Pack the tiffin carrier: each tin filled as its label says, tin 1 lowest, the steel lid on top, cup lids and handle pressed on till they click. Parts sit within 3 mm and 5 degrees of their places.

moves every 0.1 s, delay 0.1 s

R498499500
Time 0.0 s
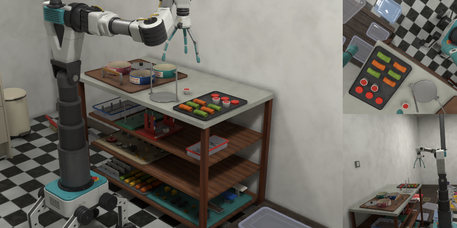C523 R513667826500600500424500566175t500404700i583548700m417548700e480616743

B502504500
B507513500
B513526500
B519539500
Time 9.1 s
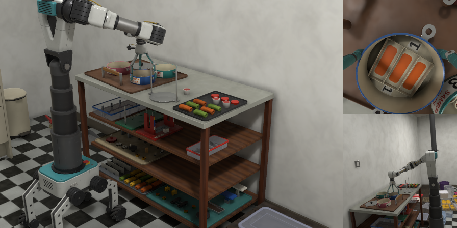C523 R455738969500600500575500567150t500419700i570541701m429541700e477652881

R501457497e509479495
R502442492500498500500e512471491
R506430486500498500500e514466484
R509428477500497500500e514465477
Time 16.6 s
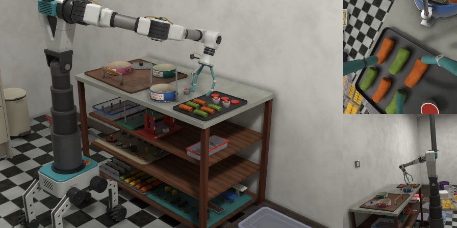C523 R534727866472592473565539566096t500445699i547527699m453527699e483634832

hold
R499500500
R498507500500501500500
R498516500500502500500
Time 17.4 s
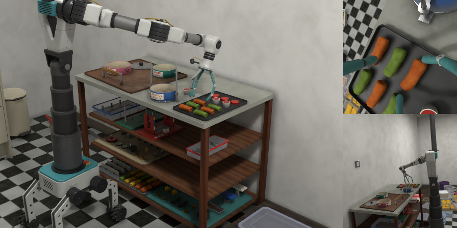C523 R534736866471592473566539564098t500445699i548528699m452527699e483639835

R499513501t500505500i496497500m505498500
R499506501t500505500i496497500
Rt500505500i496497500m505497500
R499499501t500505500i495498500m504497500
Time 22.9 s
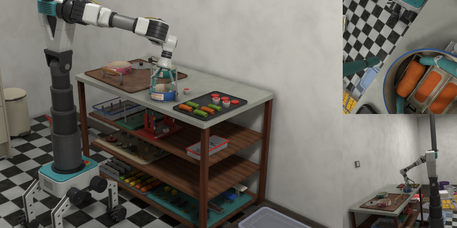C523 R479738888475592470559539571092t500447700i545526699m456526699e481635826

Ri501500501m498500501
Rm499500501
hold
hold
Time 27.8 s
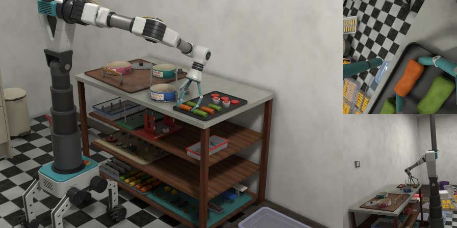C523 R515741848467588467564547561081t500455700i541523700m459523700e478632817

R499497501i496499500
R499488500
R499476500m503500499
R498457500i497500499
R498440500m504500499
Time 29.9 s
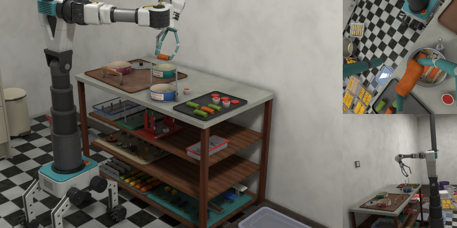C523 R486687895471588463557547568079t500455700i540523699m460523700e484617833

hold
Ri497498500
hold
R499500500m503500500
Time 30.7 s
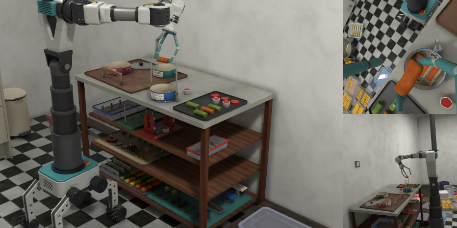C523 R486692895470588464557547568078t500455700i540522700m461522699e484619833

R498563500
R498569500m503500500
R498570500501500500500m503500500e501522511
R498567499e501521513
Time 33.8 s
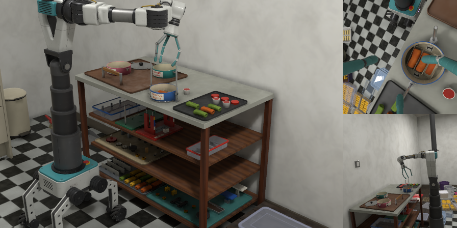C523 R492689890473594478572534560098t500445700i548527700m452528700e480617819

R554485453512525488500
R557504450512526487500
R556517450512527486500
R553527452513527486500
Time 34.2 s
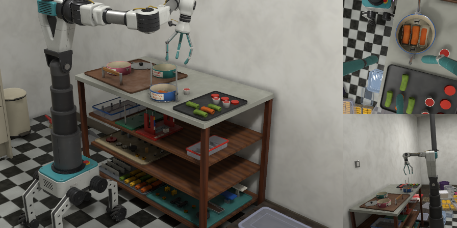C523 R512688875484599499591516538098t500445700i548527700m452528700e470618801

R551534454513528485500
R549539456513527485500
R547543457512527485500
R545547459512525486500
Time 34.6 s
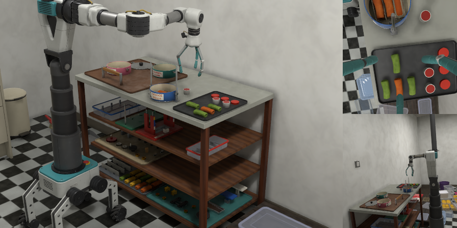C523 R531701861502599517600496508098t500445700i548527700m452528700e460618789

R543550462512524487500
R539553466511521488500
R533552470509518490500
R522544479506514492500
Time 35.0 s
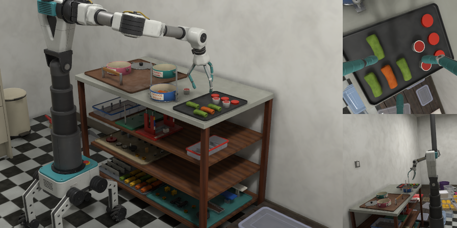C523 R547718849521594526597484480098t500445700i548527700m452528700e456618785

R513533488504509494500
R505519496
R500508499501502498500
hold
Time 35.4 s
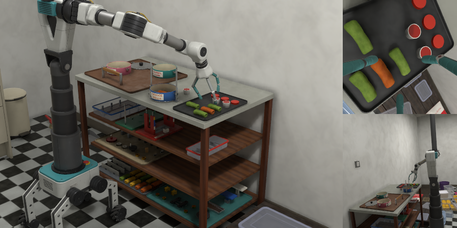C523 R551727846527592528594481472098t500445700i548527700m452528700e457619786

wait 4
R498498501
hold
hold
R498506501500501500500
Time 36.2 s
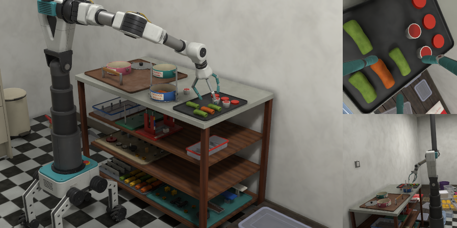C523 R551727846528592528594480472098t500445700i548527700m452528700e457619786

R497515500500502500500
R497525500500503500500
R497530500500503500500
R498528500
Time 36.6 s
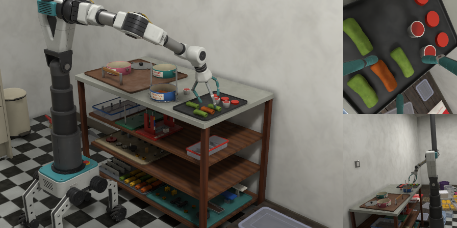C523 R551735846528592527593481469098t500445700i548527700m452528700e460619789

R498522500t500503500i498499500m502499500
R497513500t500505500i496498500m504498500
R497506499
R496501499t500505500i496498500m504497500
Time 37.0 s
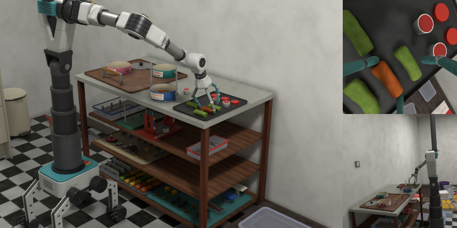C523 R551741846528592527593480468091t500449700i545526700m455526700e462621791

Rt500505500i496498500m504497500
R496499499i496498500m504497500
Ri497498500
R497499499t500503500i496498500m504497500
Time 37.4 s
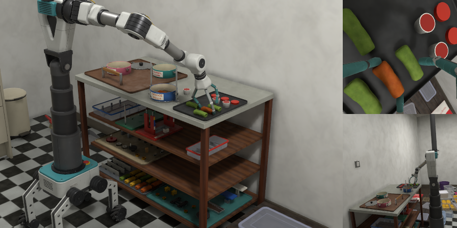C523 R550741846528592527593480468083t500452700i541523700m458525700e462621791

Rt500504499m504497499
Rm504497499
Rt500504500i498498500m504497500
hold
Ri499499500
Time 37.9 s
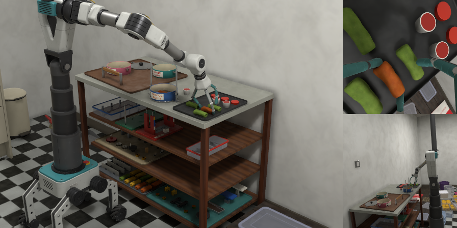C523 R550741845528592527593480468076t500455700i537521700m461524700e462621791

hold
hold
R497488500
R497474501
R495454503m502498500
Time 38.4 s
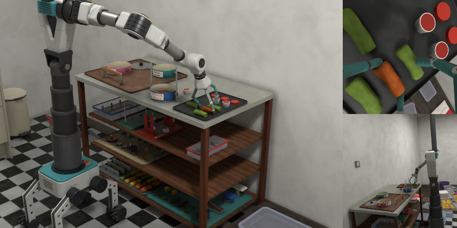C523 R550739845528592527593480468076t500455700i537521700m461524700e460620789

R493438507500499500500
R487428514500498500500e479494480
R482425522500497500500
R475429530500497500500
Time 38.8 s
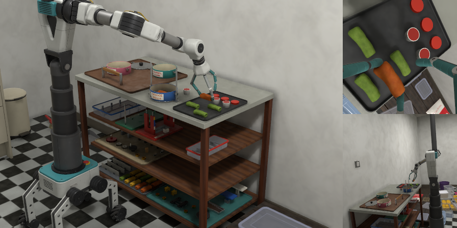C523 R547717849528592527593480470076t500455700i537521700m460524700e453617782

R469434537500497500500
R464441544500497501500
R460447548500497501500
R457454553500497501500
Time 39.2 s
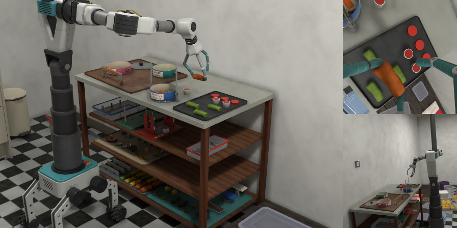C523 R536696863527592528594480473076t500456700i537521700m460524700e450615780

R454461556500497500500e508503506
R452468559500497500500e513505510
R451475560501497500500
R449482562501497501500
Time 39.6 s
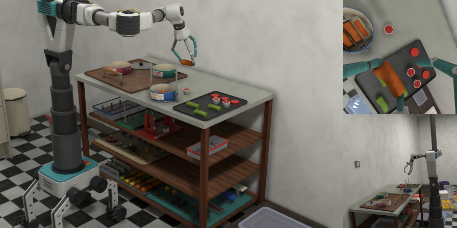C523 R520684883527592529595480476076t500456700i537521700m460524700e453616783

R449490562500497501500
R450499561500497501500
R455508556
R466515541501498500500
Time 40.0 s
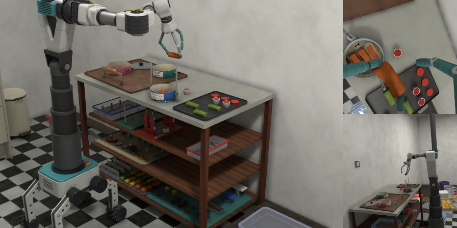C523 R503683903525592529596481479076t500456700i537521700m460524700e464618793

R477518526
R488513511
hold
hold
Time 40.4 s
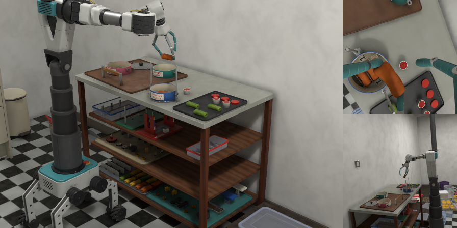C523 R498688910525592530596481480076t500456700i537521700m460524700e467619797

hold
hold
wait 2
R499499499
hold
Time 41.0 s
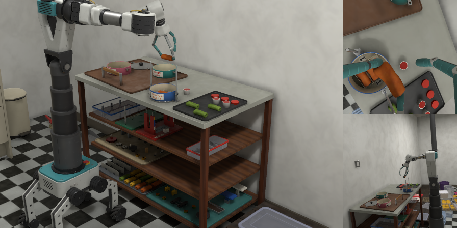C523 R498688910525592531596481480076t500456700i537521700m460524700e467619797

hold
hold
hold
R498507500
R498518500
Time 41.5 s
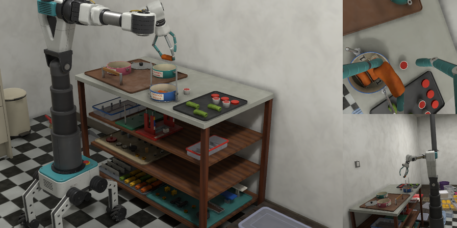C523 R498689910525592531596481480076t500456700i537521700m460524700e467619797

R498536500
R499550500
R498563500
R498568500
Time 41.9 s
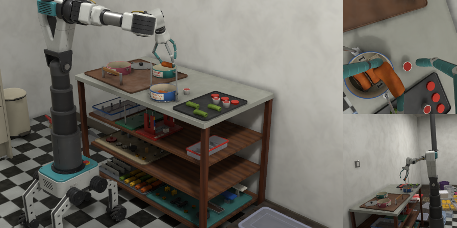C523 R498704910525592530596481480076t500456700i537521700m460524700e468621799

R498570500
R498567500
R497557500e509512514
R497545500e507510513
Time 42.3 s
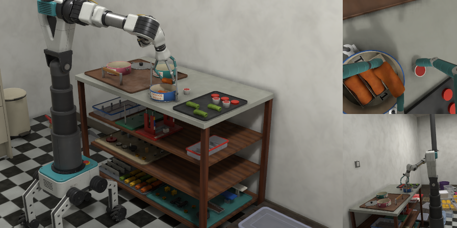C523 R498728910524592530596481480076t500456700i537521700m460524700e471627803

R498531500500500499500
R498523499i500501500
R499512500t500499500i503502500m500499500
R500505501t500495500i507504500m496501500
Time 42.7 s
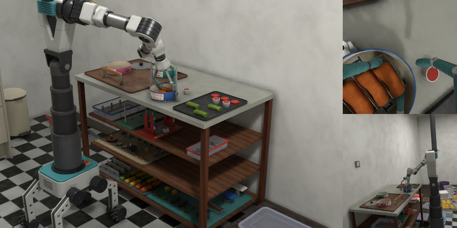C523 R498737910525592530596480480077t500455700i537522700m460524700e473629807

Rt500492500i509505500m494502500
Rt500493500m495502499
R499498501t500495500m496501499
Rt500498500m497501499
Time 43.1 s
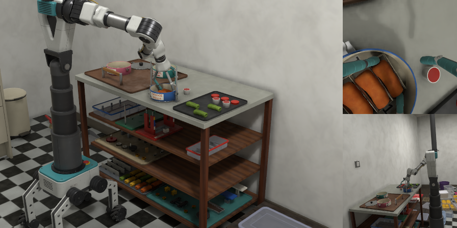C523 R498738910525592530596480480092t500448700i545526700m455526699e473630807

Rt500498500m498501500
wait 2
R498488500
R499475500
R499454500
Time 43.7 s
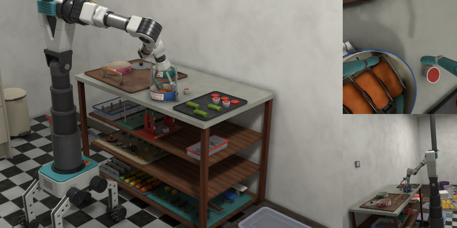C523 R498736910525592530596481480095t500446700i546526700m453527699e473629806

R499438500m501500500
R498426500t500501500
R496422503
R487425514
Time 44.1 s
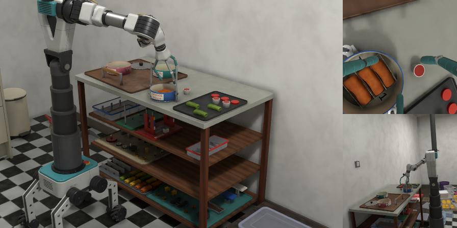C523 R498716910525592531596480480094t500446700i546526700m453527699e469623800

R476434528499499500500
R464451543498497501500
R456468555497494501500t500497500i503502500m498501500e530505551
R452483561496491501500t500492500i508504500m493504500e533505567
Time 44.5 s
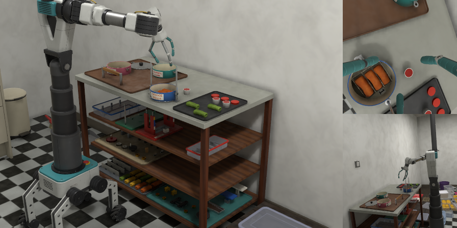C523 R490695920524592530596481482094t500447700i546526700m454527699e475623810

R450493564494488501500t500486500i512507500m488507500e531507576
R450500564493485501500t500484500i515508500m485508500e526508581
R449505565493482502500t500483500i515509500m485509500e519508584
R450509564492481502500t500483500i515509500m485509500e513507584
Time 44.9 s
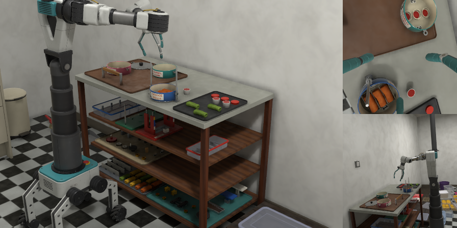C523 R473693941519595527598481498127t500430700i560535700m440535700e485625839

R450511564492480502500t500483500i515509500m485509500e506507585
R450514563492480502500t500487500i511507500m488506500e499506585
R450516563492479502500e492505585
R450517563491479502500m498501500
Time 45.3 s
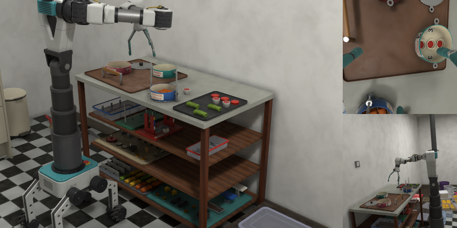C523 R456697963511597520596484522168t500410700i578545700m421545700e486627869

R451519563491479502500
R451521563492479502500
R451523562492480502500e467508575
R451524561493481502500
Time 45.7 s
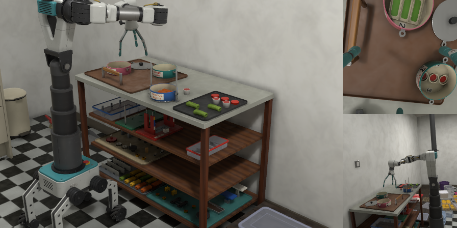C523 R439705984505599511588491547170t500408700i579546700m421546700e476630898

R452526561493482502500
R454528558494484502500
R457529553495486501500
R467525541497490501500
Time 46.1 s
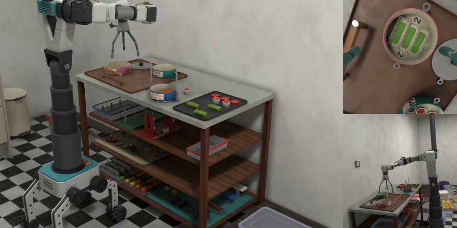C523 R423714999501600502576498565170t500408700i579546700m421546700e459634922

R477520527499493500500
R489512514e485504512
hold
hold
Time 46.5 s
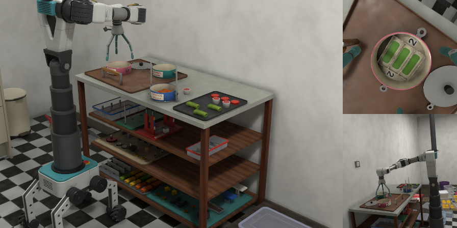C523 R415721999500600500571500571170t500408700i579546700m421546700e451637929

R499499499500500500500
hold
R498499500
hold
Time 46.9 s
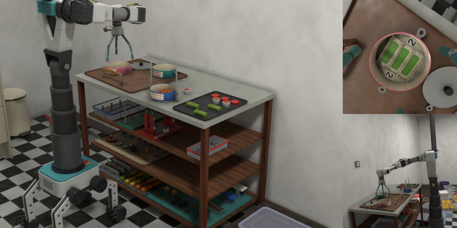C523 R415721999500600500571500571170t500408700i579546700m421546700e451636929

R498500500
R498509500500501500500
R498521500500503500500
R498533501500504500500
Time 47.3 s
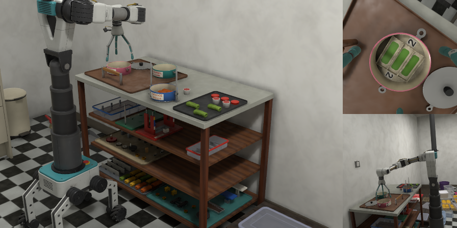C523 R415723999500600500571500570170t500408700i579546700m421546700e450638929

R498540501500505500500
R498537500
R498529500
R499516500
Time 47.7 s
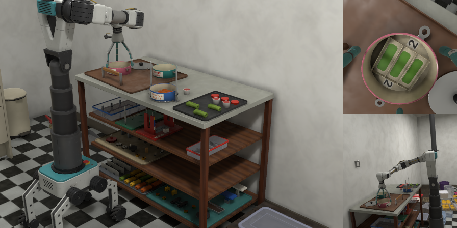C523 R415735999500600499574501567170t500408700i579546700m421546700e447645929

R499507500
hold
Rt500502500i499499500m502499500
Rt500507500i494496500m507496500
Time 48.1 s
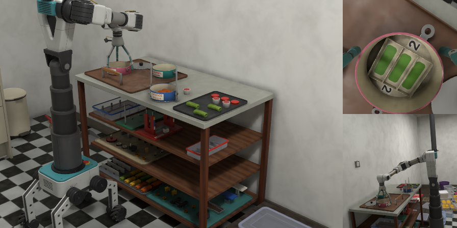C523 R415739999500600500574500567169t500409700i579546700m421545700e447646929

Rt500511500i491494500m510494500
Rt500511500i491495500m510495500
Rt500499500i500500501m501500500
Rt500504502i493496503m508494503
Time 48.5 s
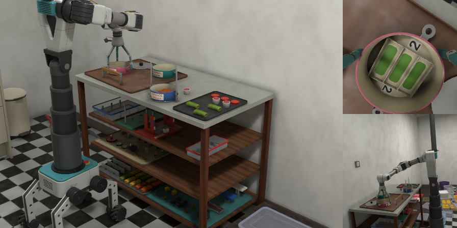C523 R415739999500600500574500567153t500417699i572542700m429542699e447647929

Rt500510503i484490504m516489504
Rt500515503i481489503m520488504
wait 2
R499489499e503492501
R500477497e508486499
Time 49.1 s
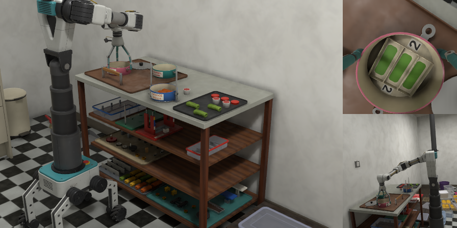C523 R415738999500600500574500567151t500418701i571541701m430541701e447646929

R505458490e519477492
R511445480500499500500e529472483
R520440467500498500500e539469472
R527442457e544470462
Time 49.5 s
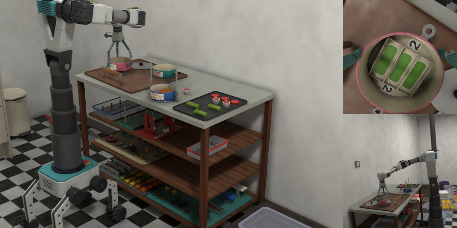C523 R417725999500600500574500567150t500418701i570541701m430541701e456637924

R532448448499498500500e545474454
R534453444499498500500e543476449
R535459441499498500500e541479443
R537463439499498500500e537481440
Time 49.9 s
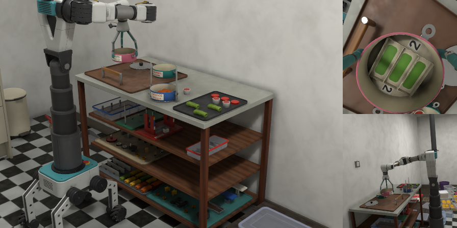C523 R429708992500600501572500569150t500418701i570541701m430541701e472629907

R538467438499497500500e534482435
R539469437e529482434
R538471436499497500500
R539474435
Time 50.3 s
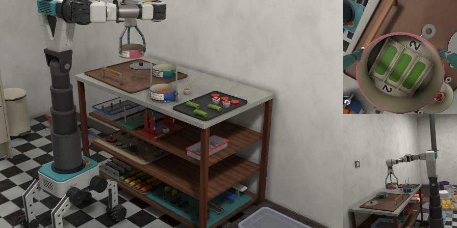C523 R443697971500600501570499571150t500418701i570541701m430541701e483623884

R539476435499497500500
R539478435
R540480435499497500500e504490424
R540481434e499490422
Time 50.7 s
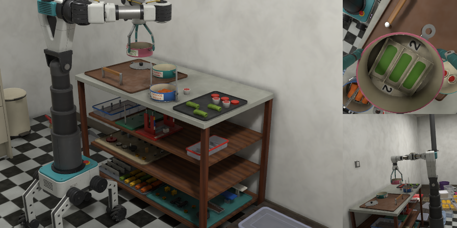C523 R457689949500600501568500573150t500418701i570541701m430541701e487619859

R540483434499498500500i481490503m519490503e494491421
R540486433499498500500
R541488433499498500500
R541492433499498500500
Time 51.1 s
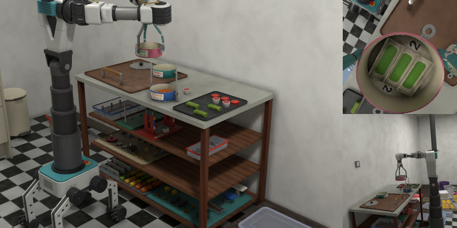C523 R472684926499600501566500575150t500418701i570541701m430541701e484617832

R539497435499498499500
R536502440
R527508455499499499500
R517511471
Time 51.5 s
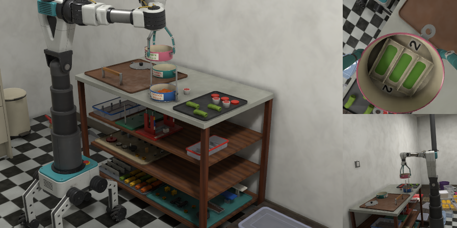C523 R485684904500600500564500577150t500418701i570541701m430541701e476618812

R507509486
hold
R499500499
hold
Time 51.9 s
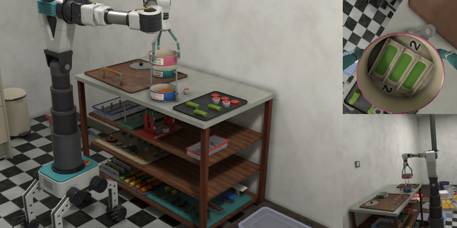C523 R489687899500600500564500577150t500418701i570541701m430541701e475619809

hold
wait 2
R498498501
hold
R498498501
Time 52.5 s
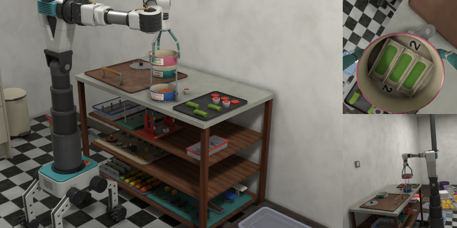C523 R489687899500600500564500577150t500418701i570541701m430541701e475619809

hold
hold
R497508500
R497518499
R497527499501500500500
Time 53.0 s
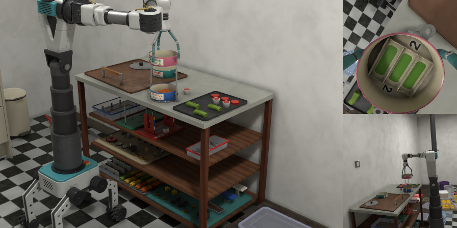C523 R489690899500600500564500577150t500418701i570541701m430541701e475619809

R498529499
R498526499
R498520499
R498511500
